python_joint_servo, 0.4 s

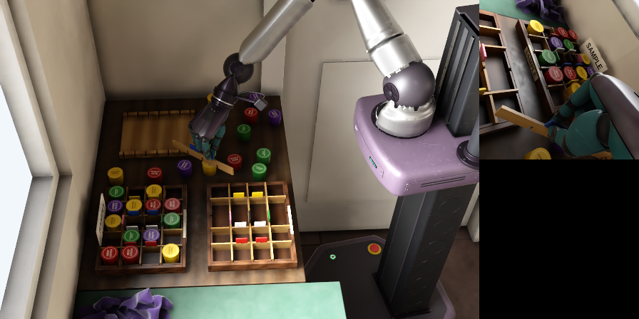R joints 70 58 52 108 -11 15 -66, 508 -122 111, 6 3 -100, 82 58 6, 0, tips 14 40 123, 17 52 125, 7 45 63, -10 43 56, -22 42 51. Torso joints 764. Base. Camera 687 1018 1287, -15 -68 -72, -98 22 0
arm.servo_j([1.222, 1.012, 0.901, 1.893, -0.190, 0.255, -1.153])
arm.gripper.move(0.000)
arm.move_thumb(0.014, 0.040, 0.123)
arm.move_index(0.017, 0.052, 0.125)
arm.move_middle(0.007, 0.045, 0.063)
arm.move_ring(-0.010, 0.043, 0.056)
arm.move_little(-0.022, 0.042, 0.051)
torso.move(0.764)
base.move(0.000, 0.000, 0.000)

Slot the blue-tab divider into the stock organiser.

arm.servo_j([1.226, 1.043, 0.994, 2.017, -0.281, 0.362, -1.296])
arm.move_thumb(0.018, 0.061, 0.114)
arm.move_index(0.021, 0.030, 0.114)
